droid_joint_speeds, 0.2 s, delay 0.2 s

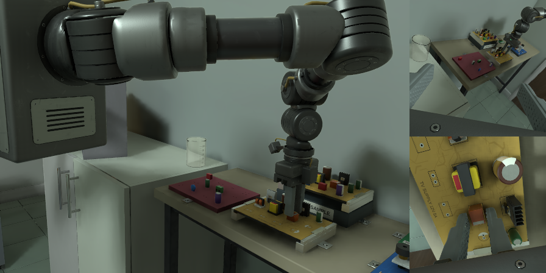R joints 101 57 -122 105 -66 0 -121, 466 -435 57, 0 0 -100, 97 -22 0, 23. L joints -8 65 40 135 -56 30 -86, 387 311 333, 42 -86 -28, -86 -47 17, 110. Torso joints 804. Base. Camera -278 -702 387, 79 57 -21, 59 -81 3

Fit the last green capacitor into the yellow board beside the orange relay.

[0.02, -0.36, 0.30, 0.39, -0.12, -0.21, 1.66, 0.79, 0.00, 0.01, -0.02, -0.02, 0.00, 0.00, -0.02, 0.00, 0.000, 0.000, 0.000, 0.00]
